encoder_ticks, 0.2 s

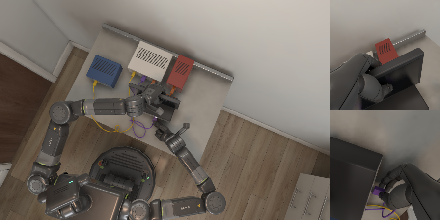R joints 81 70 -79 124 -90 55 -15, 451 -164 43, 40 86 -31, -10 -29 -95, 3, tips 15 39 123, 24 59 126, 6 56 125, -10 43 56, -22 42 51. L joints 112 -1 -85 71 73 -71 78, 560 -168 199, -3 -30 -95, -100 9 0, 11, tips 16 -33 124, 21 -59 125, 5 -60 125, -13 -59 122, -28 -59 110. Torso joints 214. Base. Camera 343 -252 1363, 14 4 -99, 29 -96 0
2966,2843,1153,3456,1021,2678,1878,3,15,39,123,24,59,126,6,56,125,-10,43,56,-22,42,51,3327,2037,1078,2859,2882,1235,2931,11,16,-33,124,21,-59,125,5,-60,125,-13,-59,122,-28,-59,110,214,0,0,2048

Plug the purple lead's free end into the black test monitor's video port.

2966,2841,1153,3455,1021,2677,1879,0,25,88,85,18,27,109,4,29,107,-10,43,55,-21,41,51,3321,2034,1079,2855,2887,1232,2937,0,24,-84,88,20,-28,109,5,-43,117,-12,-51,119,-27,-55,109,214,0,0,2048
